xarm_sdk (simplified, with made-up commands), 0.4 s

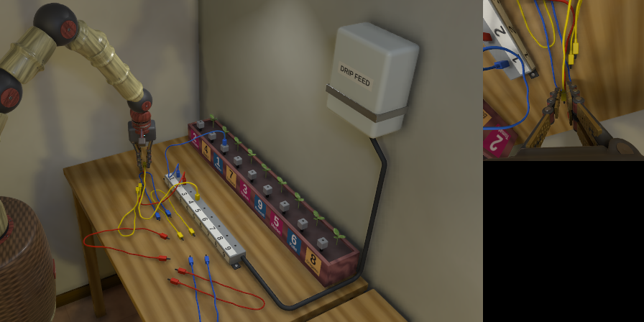R 536 385 63, 1 14 -99, -99 12 1, 12. Base. Camera 344 -1210 1141, 28 78 -56, 95 -31 3
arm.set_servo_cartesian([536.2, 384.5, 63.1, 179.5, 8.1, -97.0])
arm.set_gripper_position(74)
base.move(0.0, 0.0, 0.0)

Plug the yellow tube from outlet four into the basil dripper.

arm.set_servo_cartesian([539.5, 385.6, 95.5, 180.3, 7.2, -95.9])
arm.set_gripper_position(0)
base.move(0.2, -0.1, 0.0)
